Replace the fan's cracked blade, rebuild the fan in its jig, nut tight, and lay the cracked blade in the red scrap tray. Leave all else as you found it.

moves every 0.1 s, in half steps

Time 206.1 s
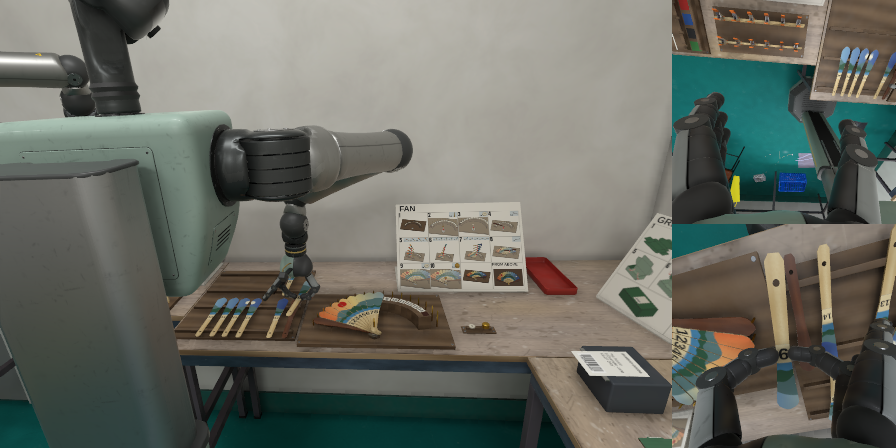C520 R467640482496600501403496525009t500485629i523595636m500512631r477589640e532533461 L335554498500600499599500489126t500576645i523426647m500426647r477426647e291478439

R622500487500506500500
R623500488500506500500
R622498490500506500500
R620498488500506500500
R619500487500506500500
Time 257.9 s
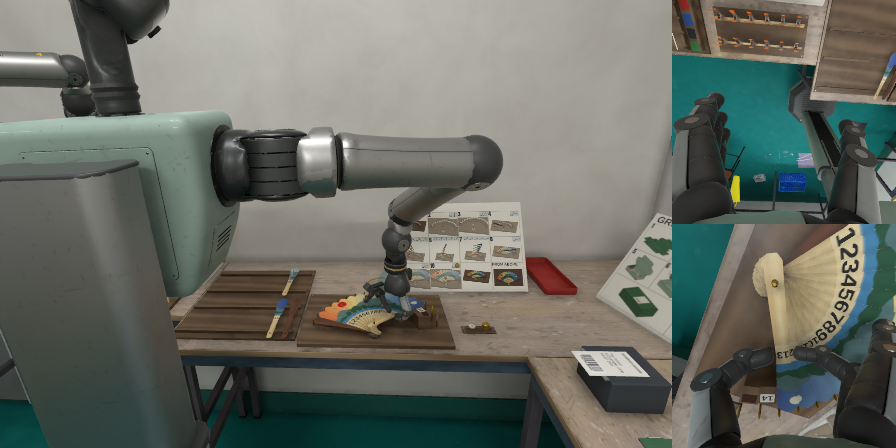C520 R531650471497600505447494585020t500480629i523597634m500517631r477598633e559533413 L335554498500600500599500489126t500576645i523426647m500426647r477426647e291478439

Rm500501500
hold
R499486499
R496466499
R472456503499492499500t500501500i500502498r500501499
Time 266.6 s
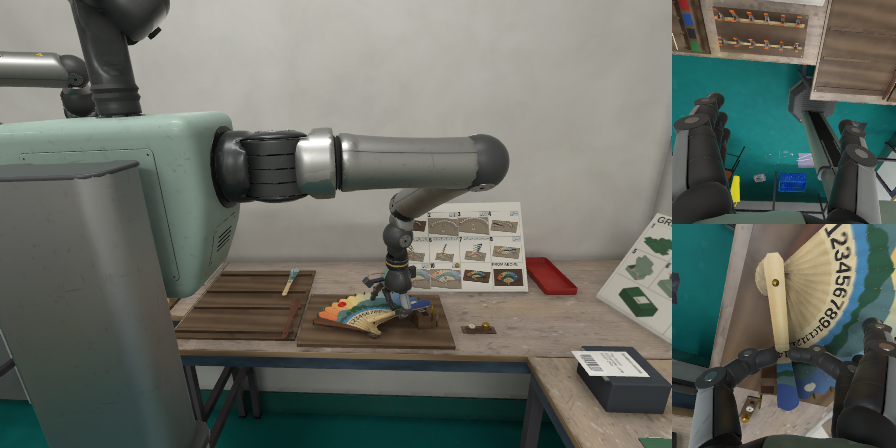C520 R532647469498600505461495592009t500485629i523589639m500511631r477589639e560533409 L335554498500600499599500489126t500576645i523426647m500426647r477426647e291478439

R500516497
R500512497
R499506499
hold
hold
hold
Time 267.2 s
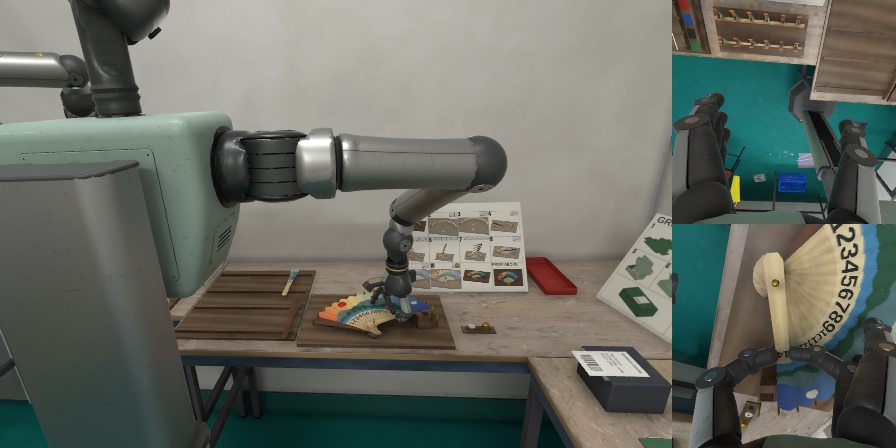C520 R532649469498600505461495592009t500485629i523589639m500511631r477589639e560533410 L335554498500600500599500489126t500576645i523426647m500426647r477426647e291478439

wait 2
Rt500502499i500499500m500497498
Rt500501500i500499500m500499500
Rt500499500i500501500m500501500
Ri500501500
Rt500498500m500502500
Rt500497500i500504497m500504500r500504497
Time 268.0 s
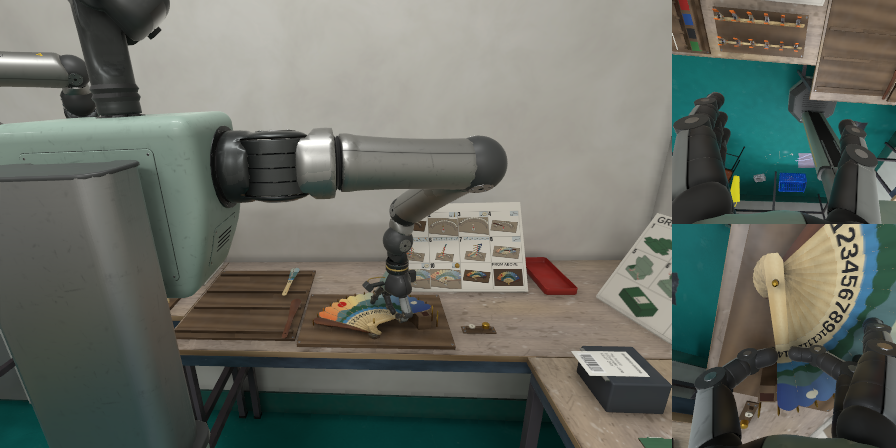C520 R532649469498600505461495592011t500484629i523590639m500512631r477589639e560533410 L335554498500600499599500489126t500576645i523426647m500426647r477426647e291478439

Rt500496500i500508494m500505500r500509494
Rt500497500i500510493r500509494
Ri500508494r500508494
Ri500505496r500506495
hold
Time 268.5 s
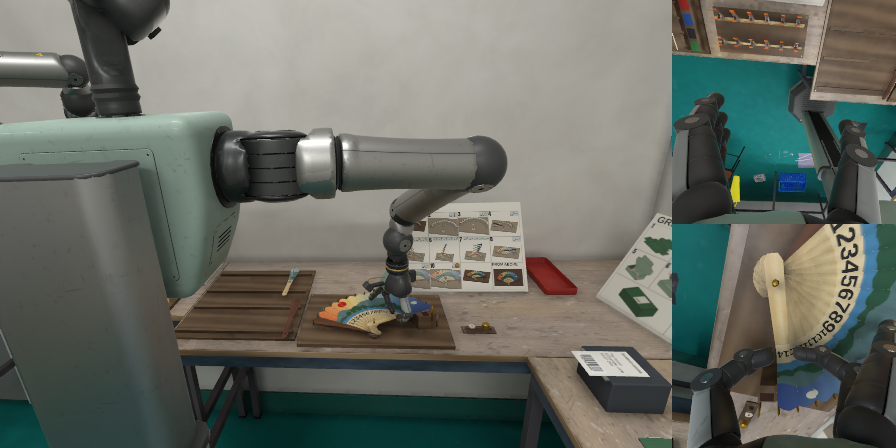C520 R532649469498600505461495592019t500481629i523600631m500517631r477600631e560533410 L335554498500600499599500489126t500576645i523426647m500426647r477426647e291478439

Ri500502498
hold
hold
R496480499
R487460501500496500500
R455456508500482500500
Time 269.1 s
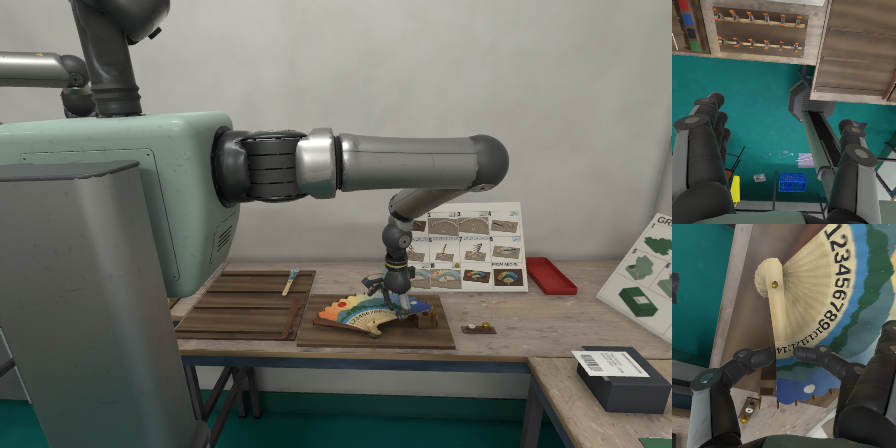C520 R531645469498600505460495592019t500480629i523602629m500517631r477602630e560532409 L336554498500600499599500489126t500576645i523426647m500426647r477426647e291478439

R419466512500468500500e493488547
R397480518499458499500e484494575
R388492520499454499500e474506590
R381498519497454500500e467506600
R384498519499454499500
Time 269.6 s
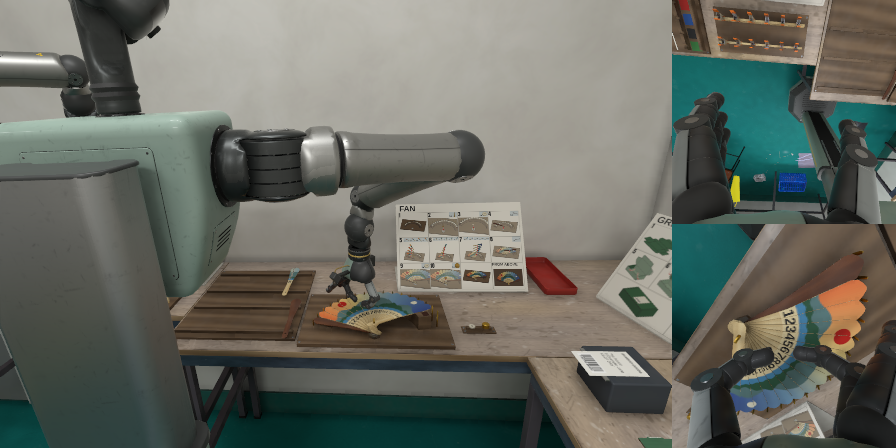C520 R504641474497600503429496570019t500480629i523602629m500517631r477602630e555532428 L335554498500600499599500489126t500576645i523426647m500426647r477426647e291478439

R385498517499454499500
R387498519499454499500
R384498519499452499500e424508605
R387500519500454500500e419502597
R387504519500456500500
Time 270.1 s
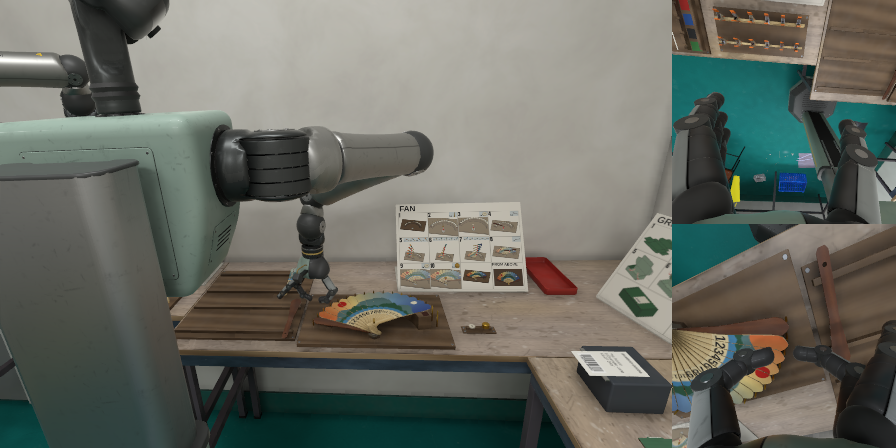C520 R473641479498600501406497533019t500480629i523602629m500517631r477602630e537534456 L335554498500600500599500489126t500576645i523426647m500426647r477426647e291478439

R395514516500458500500
R426536511500470500500
R459556507500482500500
R487558501
R499548499
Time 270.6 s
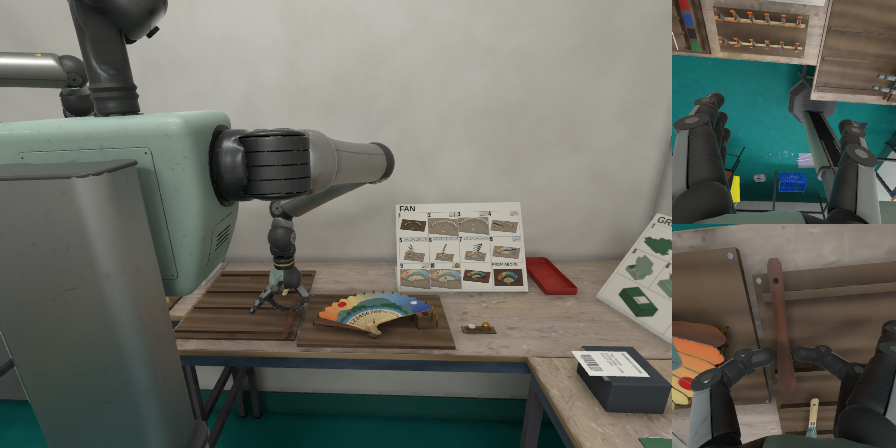C520 R456651482498600500400498510019t500480629i523602629m500517631r477602630e520542469 L335554498500600499599500489126t500576645i523426647m500426647r477426647e291478439

R503528497
hold
hold
hold
hold
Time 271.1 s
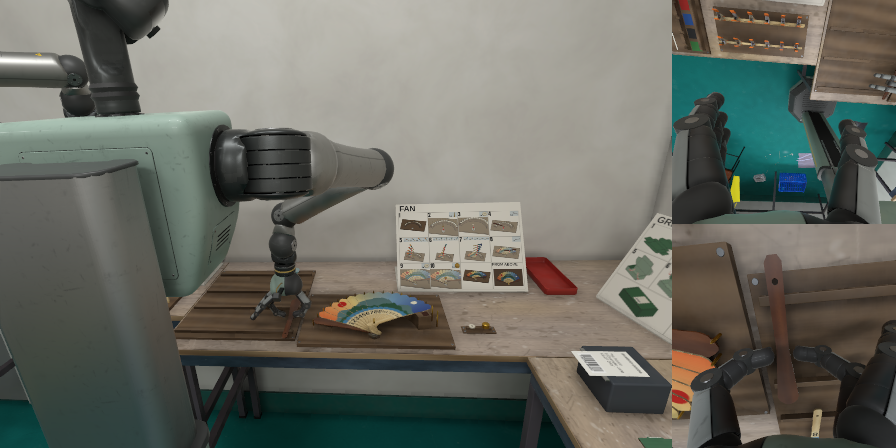C520 R456655482498600500401498510019t500480629i523602629m500517631r477602630e520545468 L335554498500600500599500489126t500576645i523426647m500426647r477426647e291478439

R503498497
R506498497
hold
hold
hold
R500506497500498500500
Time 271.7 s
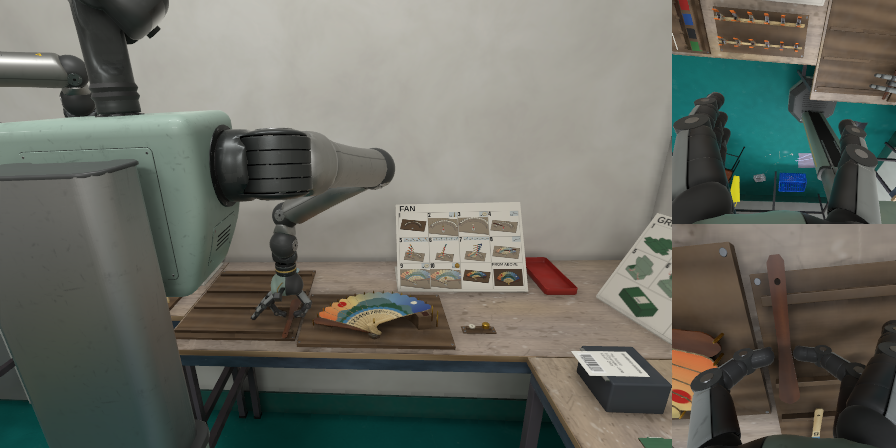C520 R456655482498600500401498510019t500480629i523602629m500517631r477602630e520544468 L335554498500600499599500489126t500576645i523426647m500426647r477426647e291478439

R500512497
R500512497500498500500
R501508499e493500504
R501504499
hold
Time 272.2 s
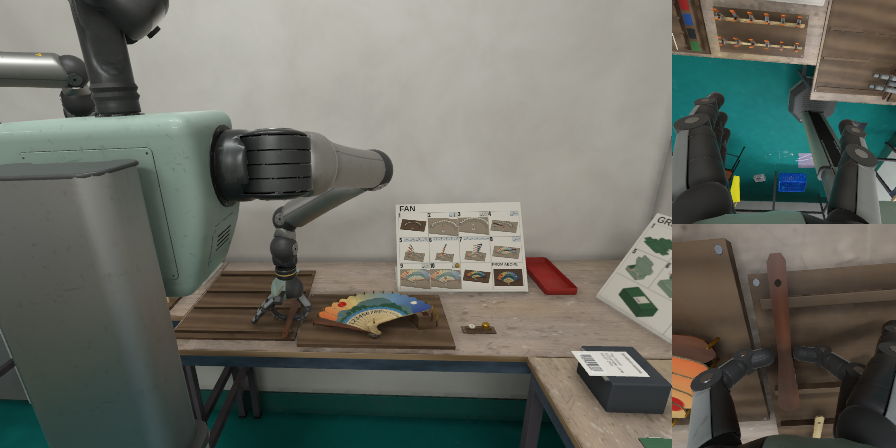C520 R456657482498600500400498509019t500480629i523602629m500517631r477602630e519545468 L335554498500600499599500489126t500576645i523426647m500426647r477426647e291478439

hold
Rt500502500m500498500
Rt500505500m500495500
Rt500505500m500495500
Rt500504500m500495500
Rt500504500m500495500
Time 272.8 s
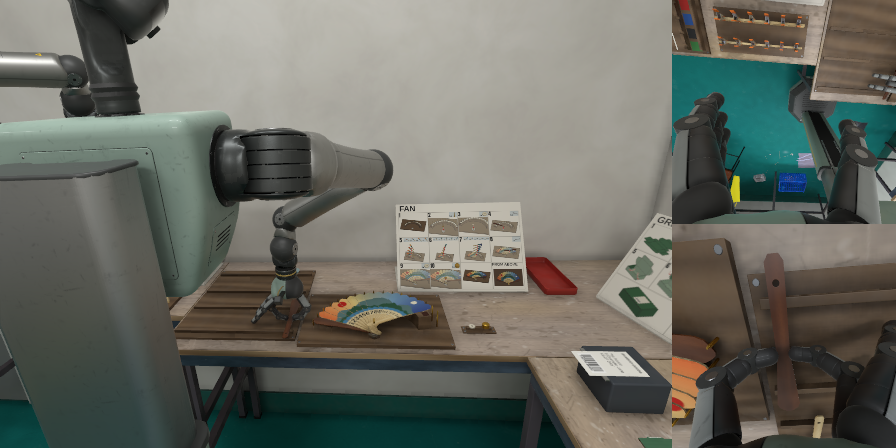C520 R456657482498600500400498509010t500485629i523602629m500512631r477602630e519545468 L335554498500600499599500489126t500576645i523426647m500426647r477426647e291478439

Rt500501500m500495500
Rt500500499i500499501m500497498r500499501
Rt500501498i500494505m500496497r500495504
R501498499t500503498m500495497r500494505
R500480497i500494505r500494505
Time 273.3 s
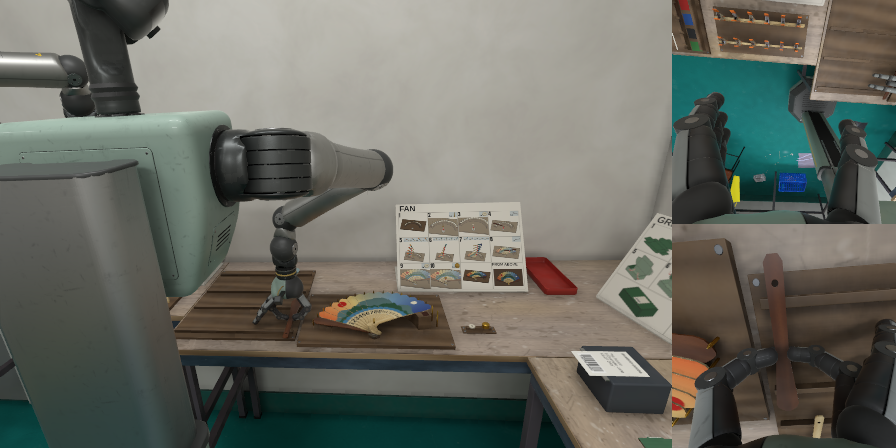C520 R456657482498600500400498509009t500484629i523598633m500511631r477597633e519545468 L335554498500600499599500489126t500576645i523426647m500426647r477426647e291478439

R500456497i500494505r500494505
R506432497500502500500i500494504m500496498r500493505
R517422494500508500500
R552440488501524501500
R589468480501542501500i500498501r500498501e578474440
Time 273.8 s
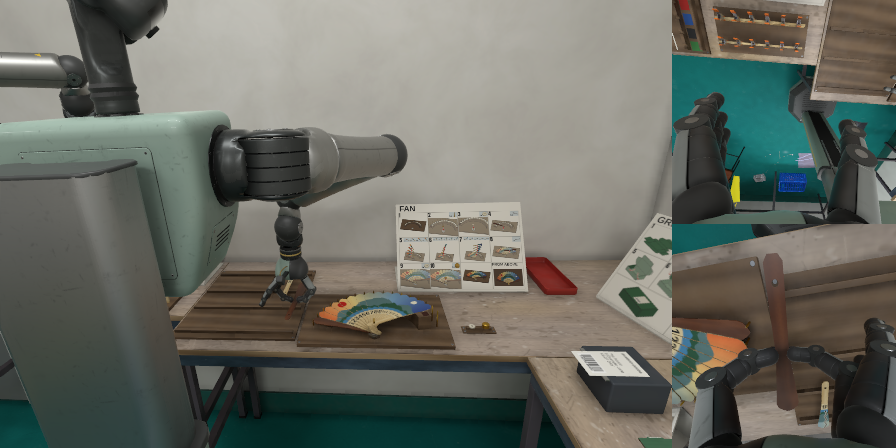C520 R464641480497600501402497521008t500485629i523591638m500511631r477590639e528537464 L335555498500600499599500489126t500576645i523426647m500426647r477426647e291478439

R611488473500550500500e587484423
R618496471499552501500e587490409
R616500473500554503500e583490399
R615500474501554501500
R613500473500552500500
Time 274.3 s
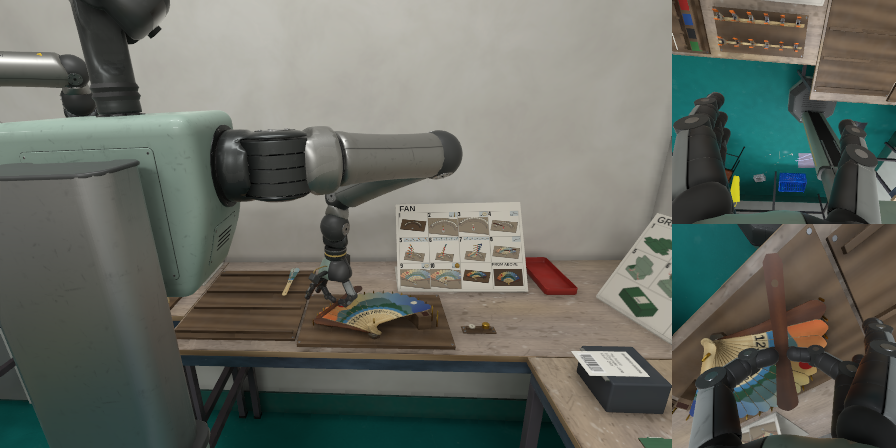C520 R492640475497600502421496562008t500485629i523590639m500511631r477589639e550533439 L335554498500600500599500489126t500576645i523426647m500426647r477426647e291478439

R613500473500552500500
R613498475501552501500
R613498475503552500500
R611500475501552499500
R602502475501548499500
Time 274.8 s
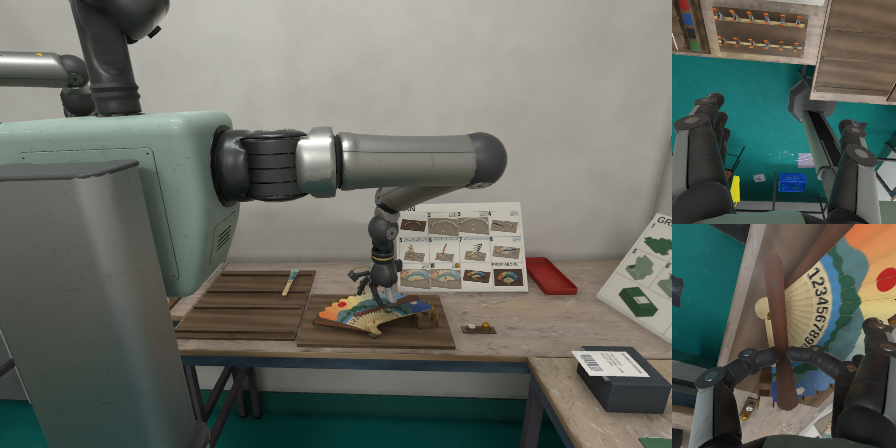C520 R525641467498600504464495593008t500485629i523590639m500511631r477589639e560532411 L335554498500600500599500489126t500576645i523426647m500426647r477426647e291478439

R572512482501534499500
R543524489500520500500
R516518496500508500500
hold
hold
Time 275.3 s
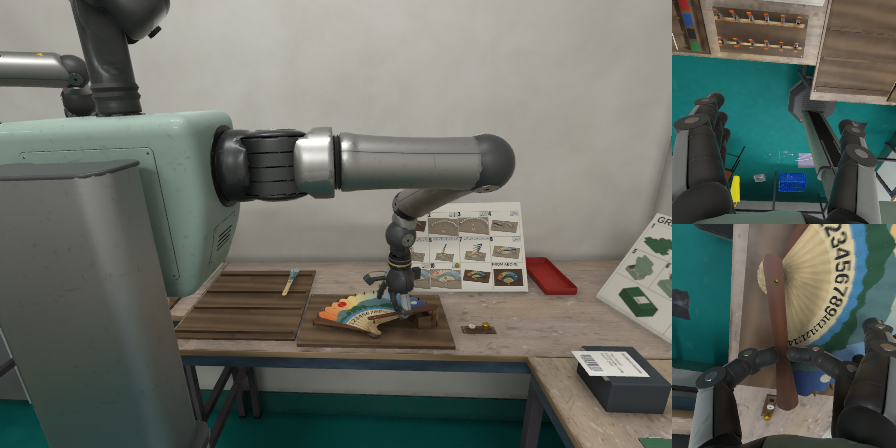C520 R534644466499600505477495597008t500485629i523590639m500511631r477589639e560532405 L335554498500600499599500489126t500576645i523426647m500426647r477426647e291478439

hold
R500498497
hold
hold
R496498501
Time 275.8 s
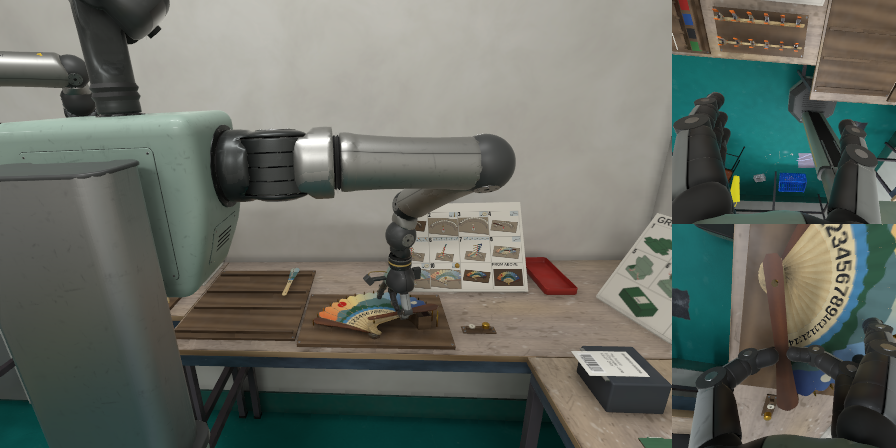C520 R534644466499600505477495597008t500485629i523590639m500511631r477589639e560532405 L335554498500600500599500489126t500576645i523426647m500426647r477426647e291478439

R494498503
hold
hold
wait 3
R497498497
hold
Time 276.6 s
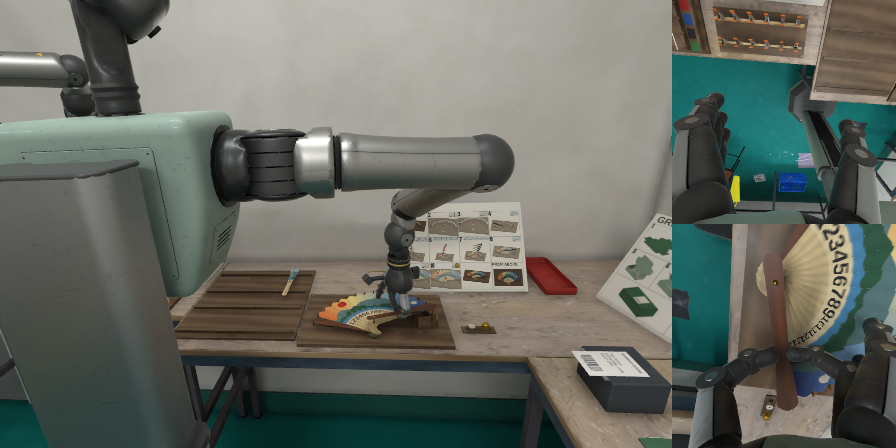C520 R533644466499600505477495597008t500485629i523590639m500511631r477589639e560532405 L335554498500600499599500489126t500576645i523426647m500426647r477426647e291478439

hold
hold
R500504500
R500508500
R499510499
R500512497
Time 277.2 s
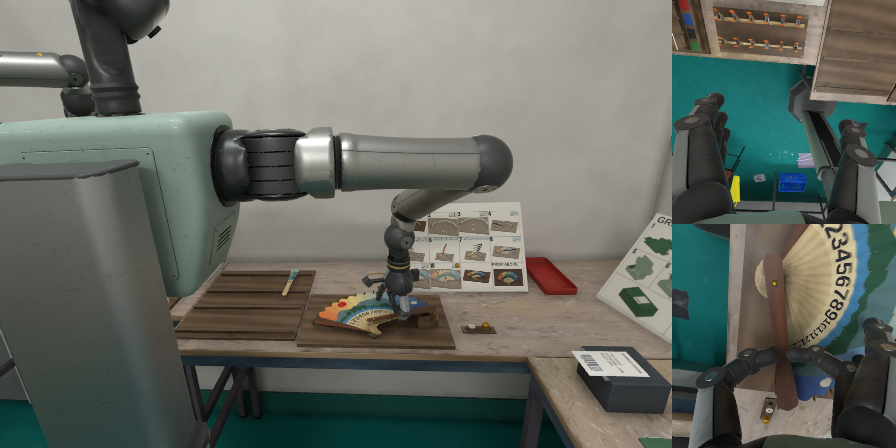C520 R533646466499600505477495597008t500485629i523590639m500511631r477589639e560533406 L335554498500600499599500489126t500576645i523426647m500426647r477426647e291478439

R500514497
R500512497
R500506500
hold
R499498499
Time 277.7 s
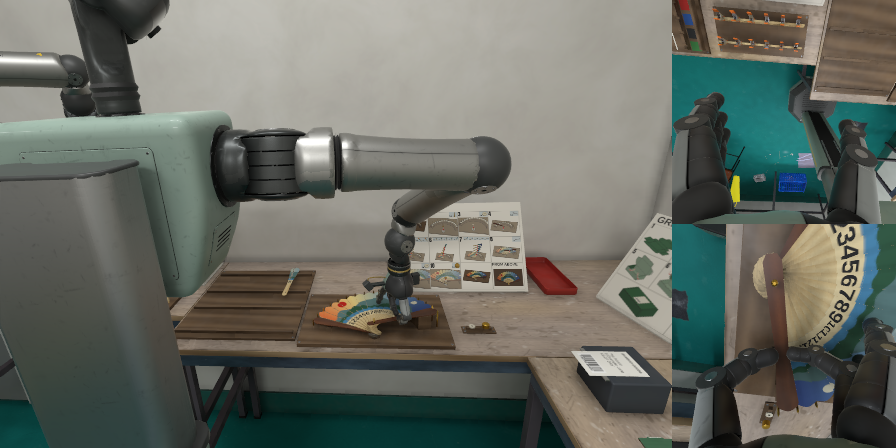C520 R533649466499600505477495597008t500485629i523590639m500511631r477589639e560533407 L335554498500600500599500489126t500576645i523426647m500426647r477426647e291478439

hold
hold
Rt500502499m500497499
Rt500501500m500499500
Rt500499500m500501500
hold
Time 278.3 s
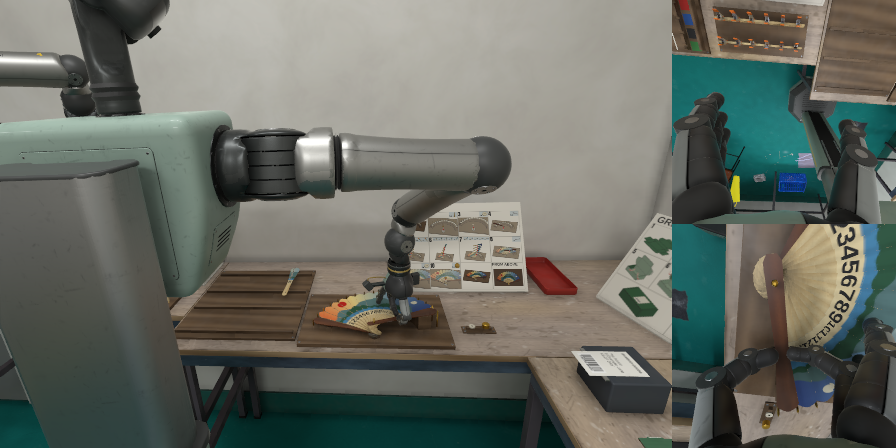C520 R533649466499600505477495597008t500485629i523590639m500511631r477589639e560533407 L335554498500600499599500489126t500576645i523426647m500426647r477426647e291478439

R499500499t500498500m500502500
Rt500498500
Rt500496500m500504500
Rt500495500i500504497m500508500r500504497
Rt500497500i500508494m500508500r500509494
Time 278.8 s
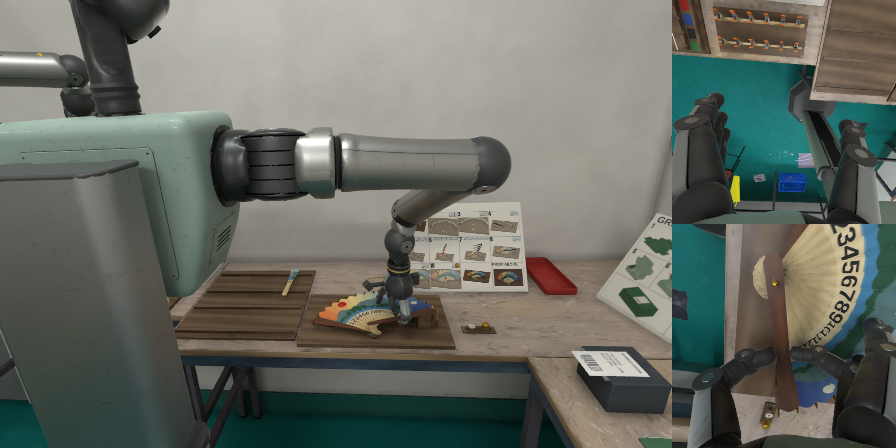C520 R533649466499600505477495597016t500481629i523590638m500515631r477590639e560533407 L335554498500600500599500489126t500576645i523426647m500426647r477426647e291478439

Ri500509494m500505500r500510493
Ri500509494m500501500r500509493
hold
Ri500503498r500504497
hold
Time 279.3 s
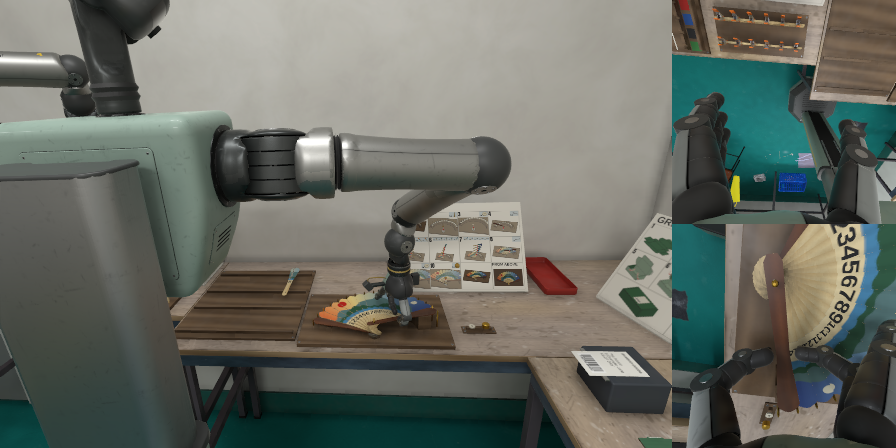C520 R533649466499600505477495597022t500480629i523601631m500519631r477601630e560533407 L335554498500600499599500489126t500576645i523426647m500426647r477426647e291478439

hold
R501474499500496500500i500501499
R507454499500486500500
R528456497500454500500
R551472498499422499500
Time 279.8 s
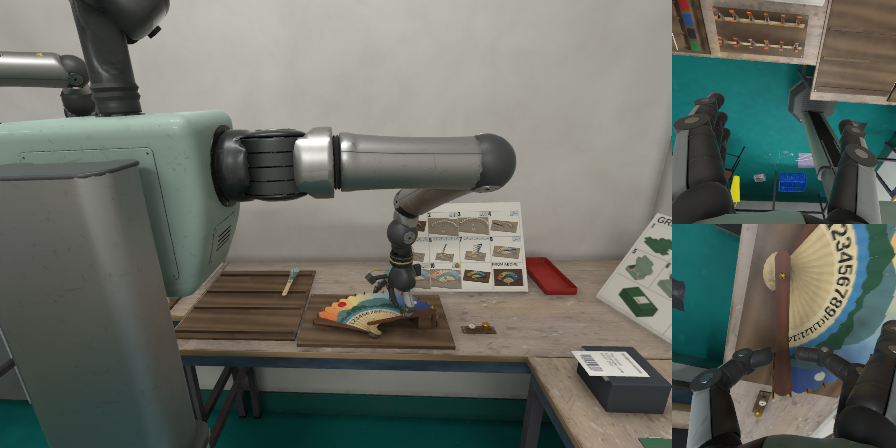C520 R536642466498600505462495592022t500480629i523602629m500519631r477603629e561532403 L335554498500600499599500489126t500576645i523426647m500426647r477426647e291478439

R564486499499404499500
R564494499499400499500
R565498498499398499500
R565498498499396499500e501496510
R564498499500396497500e503494514
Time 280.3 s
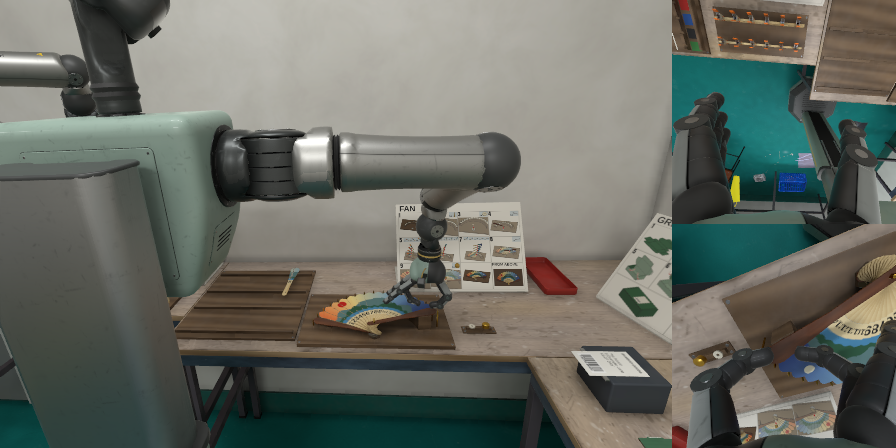C520 R553640466496600501403496525022t500480629i523602629m500519631r477603629e561531401 L336554498500600499599500489126t500576645i523426647m500426647r477426647e291478439

R565498501501396496500e500496514
R564498499501396496500e499498510
R562498498500398497500
R564498499501396496500
R564498499503396497500
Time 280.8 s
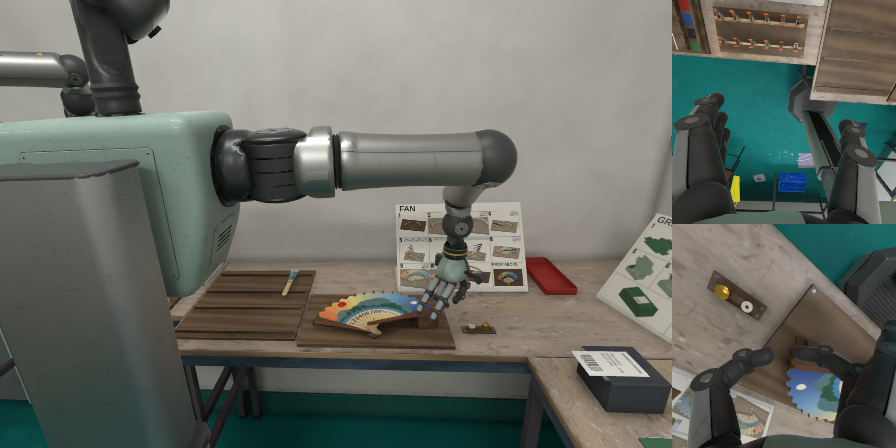C520 R571641466498600499425498434022t500480629i523602629m500519631r477603629e561530404 L336554498500600500599500489126t500576645i523426647m500426647r477426647e291478439

R562502498503398497500
R559510498503404497500
R542536498501430499500
R525560497500458497500
R511564500500480497500
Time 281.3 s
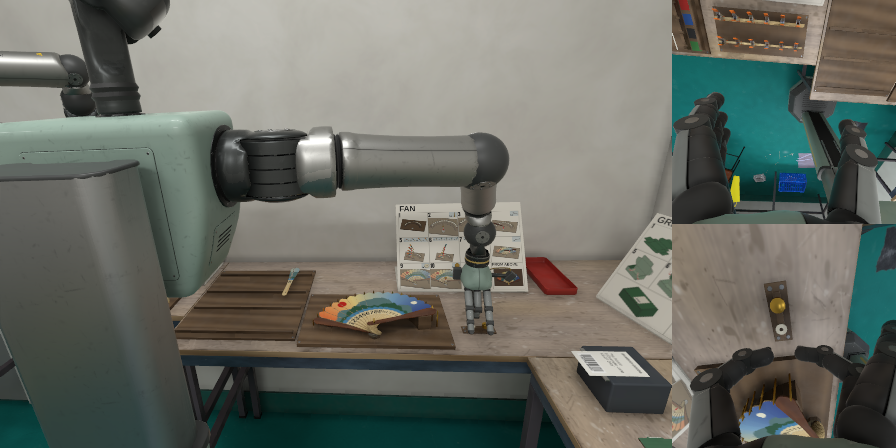C520 R585649466499600499488499401022t500480629i523602629m500519631r477603629e560533411 L336554498500600500599500489126t500576645i523426647m500426647r477426647e291478439

R501550499
R499526499
hold
R497498497
hold
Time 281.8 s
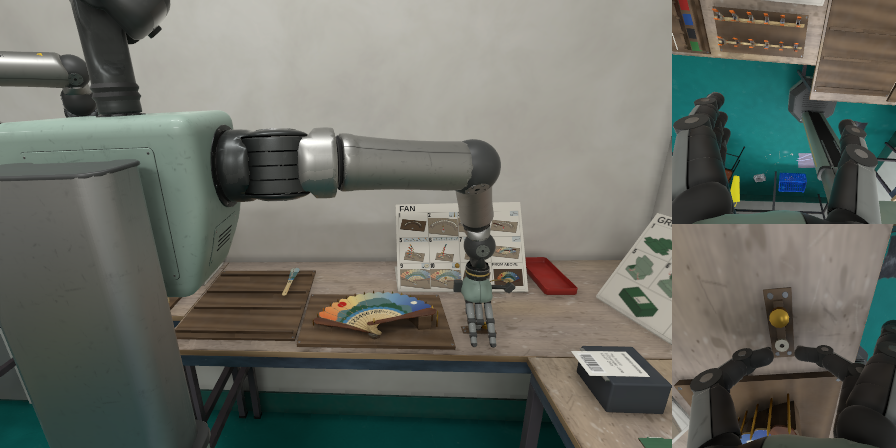C520 R585656466500600500490500400022t500480629i523602629m500519631r477603629e559535414 L336554498500600500599500489126t500576645i523426647m500426647r477426647e291478439

hold
hold
hold
R499496501
hold
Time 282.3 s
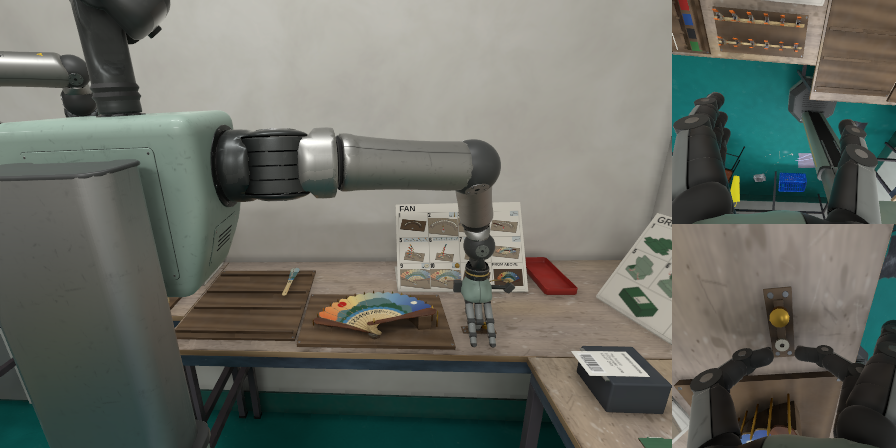C520 R585656466500600500490500401022t500480629i523602629m500519631r477603629e559535414 L336554498500600499599500489126t500576645i523426647m500426647r477426647e291478439

hold
hold
R497506497
R499512496
R499514496
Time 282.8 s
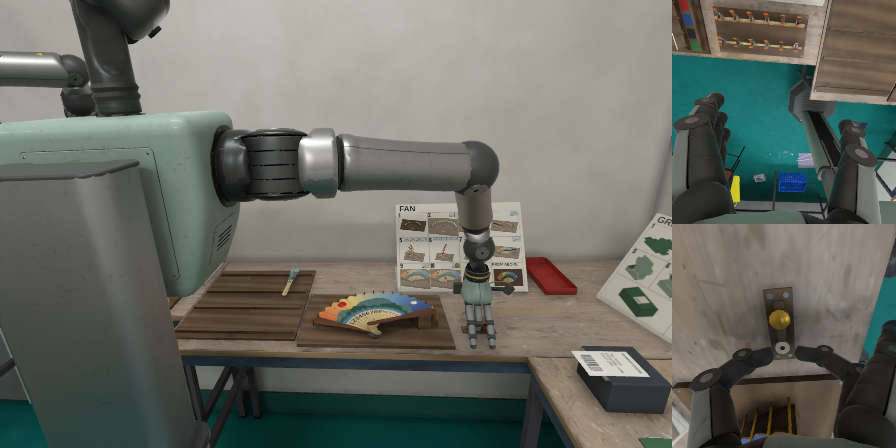C520 R585658466500600500490500401022t500480629i523602629m500519631r477603629e558536415 L336554498500600500599500489126t500576645i523426647m500426647r477426647e291478439

R499510499
R499504499
R499500499
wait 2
Rt500502500m500498500
Rt500505500m500495500
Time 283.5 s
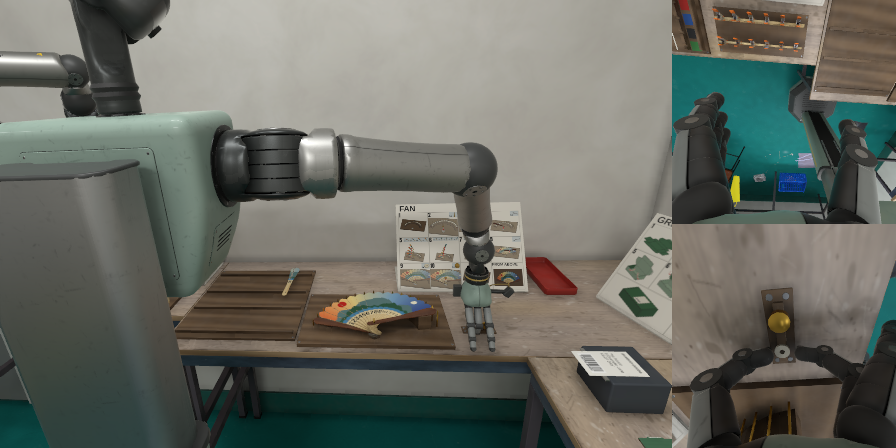C520 R585659466500600500490500401021t500480629i523602629m500519631r477603629e558537416 L336554498500600500599500489126t500576645i523426647m500426647r477426647e291478439

hold
Rt500504500m500495500
Rt500503500m500495500
Rt500503500m500495500
Rt500499500m500499500
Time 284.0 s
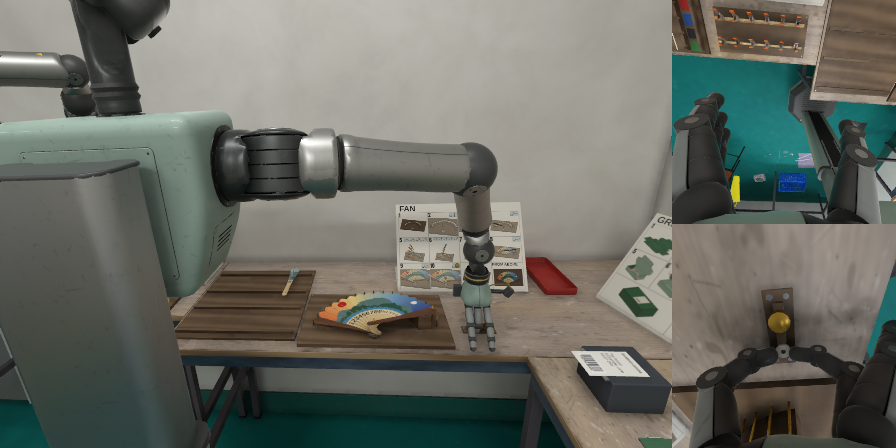C520 R585659466500600500490500401010t500485630i523602629m500513631r477603629e558537416 L336554498500600500599500489126t500576645i523426647m500426647r477426647e291478439

Rt500501498i500498502m500497497r500498501
R499496499i500494505m500497498r500496503
R499476499t500503498m500496498r500494505
R497452497t500503499i500495504r500494505
R494430497i500495504r500494505
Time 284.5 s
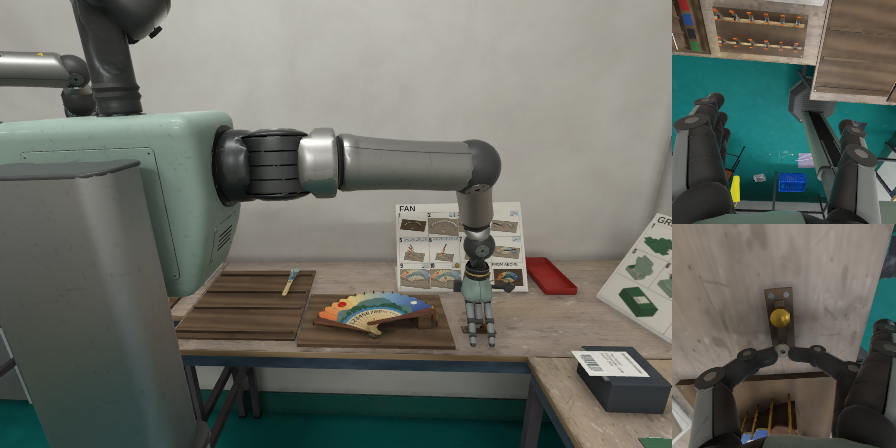C520 R585654466500600500490500400010t500484629i523597634m500512630r477597634e559535413 L336554498500600499599500489126t500576645i523426647m500426647r477426647e291478439

R486418494500506500500i500495504r500494504
R452432494500524500500
R415456494499542501500i500499501r500497502
R390478493499554501500r500497502
R381492491499560501500i500502499
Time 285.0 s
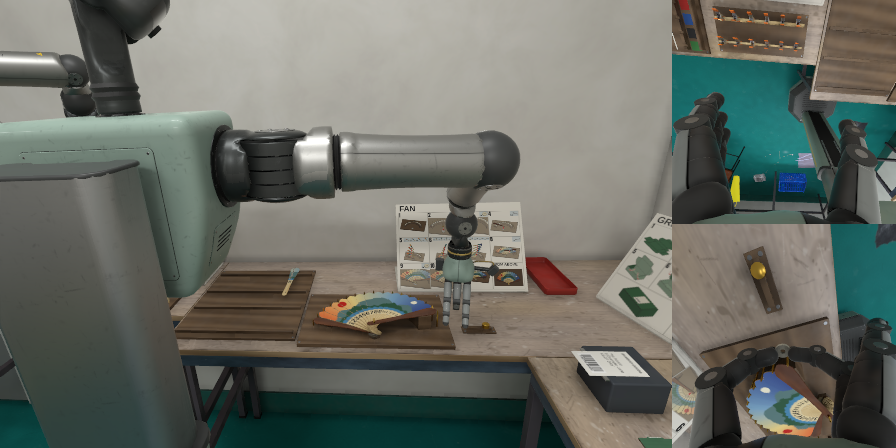C520 R570640465500600500463500407010t500485629i523593637m500512630r477590638e561530402 L336554498500600500599500489126t500576645i523426647m500426647r477426647e291478439

R374496489499564501500
R374496489501564501500
R376498491501564501500
R378498491499564501500
R378496491499564501500e497500548
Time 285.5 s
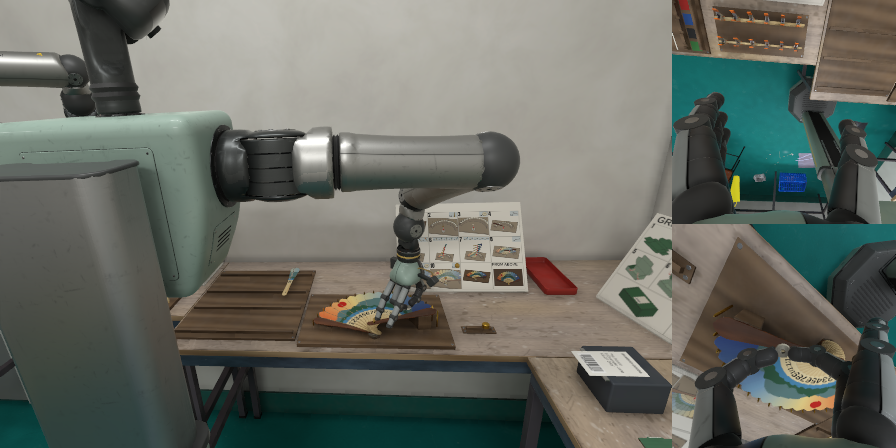C520 R536639463500600500418500443010t500485629i523593638m500512630r477589639e561531403 L335554498500600500599500489126t500576645i523426647m500426647r477426647e291478439

R387498491500560500500e494498554
R412502494500546500500
R442508492499530501500
R470506496500516503500
hold
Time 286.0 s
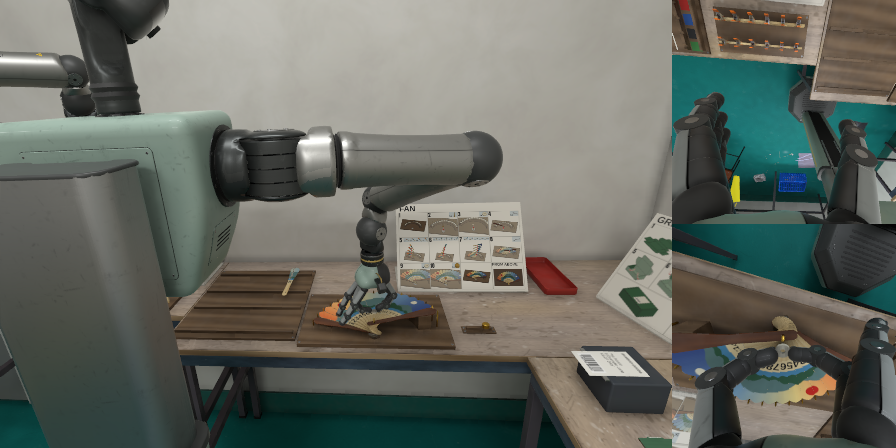C520 R516640462500600500403500476010t500485629i523593638m500512630r477589639e559532413 L335554498500600499599500489126t500576645i523426647m500426647r477426647e291478439

hold
hold
hold
R500508500
R500518500
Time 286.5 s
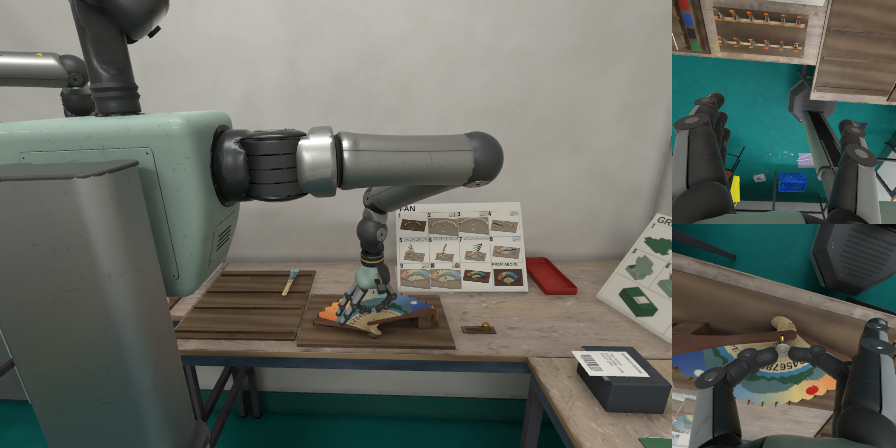C520 R516640462499600500403499477010t500485629i523593638m500512630r477589639e559532413 L335554498500600500599500489126t500576645i523426647m500426647r477426647e291478439

R501518499
R501514499
R500510497
R500508497
R499508499501500499500
